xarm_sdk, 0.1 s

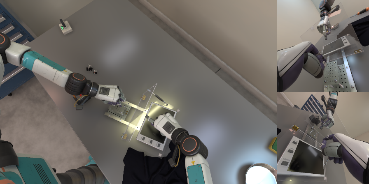R 485 -86 103, 14 28 -95, -15 96 26, 0, tips 33 78 94, 29 110 116, 5 29 74, -8 26 68, -19 29 65. L 409 102 99, 16 -29 -94, -66 67 -32, 0, tips 22 -44 80, 18 -50 119, 6 -36 87, -9 -31 78, -20 -32 71. Camera 362 -181 886, 18 32 -93, 76 -64 -8
right.set_servo_cartesian([485.3, -86.0, 103.2, 165.0, 10.1, -174.1])
right.set_gripper_position(0)
right.move_thumb(32.8, 78.2, 94.2)
right.move_index(28.9, 109.9, 115.7)
right.move_middle(5.4, 28.9, 74.1)
right.move_ring(-8.4, 25.7, 68.4)
right.move_little(-19.4, 28.5, 64.7)
left.set_servo_cartesian([409.3, 101.7, 99.2, -161.1, -4.8, -137.0])
left.set_gripper_position(0)
left.move_thumb(21.6, -44.4, 80.1)
left.move_index(17.7, -49.7, 119.3)
left.move_middle(5.9, -36.3, 86.9)
left.move_ring(-8.9, -31.3, 78.3)
left.move_little(-19.6, -32.3, 70.9)

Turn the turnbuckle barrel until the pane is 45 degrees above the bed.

right.set_servo_cartesian([502.1, -76.9, 102.8, 161.2, 3.1, -184.0])
right.move_thumb(33.3, 77.9, 94.4)
right.move_middle(5.3, 29.2, 73.8)
right.move_ring(-8.7, 25.7, 68.7)
right.move_little(-18.5, 28.7, 64.4)
left.set_servo_cartesian([409.3, 101.7, 99.0, -161.1, -4.8, -137.0])
left.move_thumb(21.3, -44.8, 79.9)
left.move_index(17.4, -49.7, 119.7)
left.move_middle(6.6, -36.6, 87.1)
left.move_ring(-9.0, -31.1, 77.9)
left.move_little(-19.4, -32.3, 71.7)
